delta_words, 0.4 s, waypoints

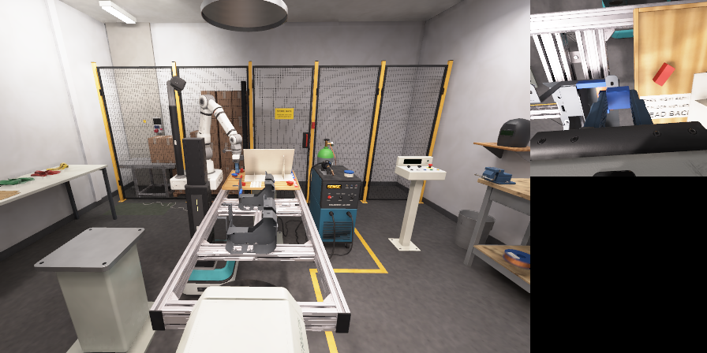R -202 431 1542, 1 100 0, 0 0 100, 31. Base. Camera 638, 0 30 96, 100 0 0

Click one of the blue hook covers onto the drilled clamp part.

R left 9 down 22 near 10 cw 1 close 30 B500500500
